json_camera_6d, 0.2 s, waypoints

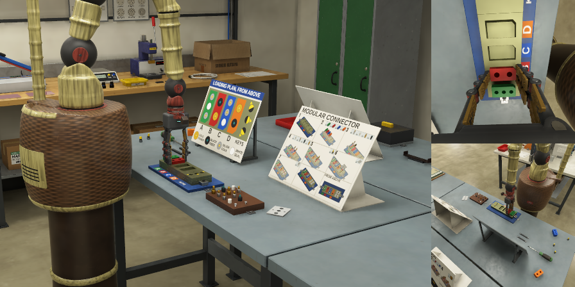R -153 55 2359, 0 97 25, -86 13 -49, 57. Base. Camera 725, 0 -97 -26
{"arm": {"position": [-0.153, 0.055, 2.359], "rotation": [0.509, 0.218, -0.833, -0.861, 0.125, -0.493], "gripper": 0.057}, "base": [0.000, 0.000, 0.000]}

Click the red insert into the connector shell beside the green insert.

{"arm": {"position": [-0.154, 0.059, 2.359], "rotation": [0.509, 0.221, -0.832, -0.861, 0.127, -0.493], "gripper": 0.046}, "base": [0.000, 0.000, 0.000]}
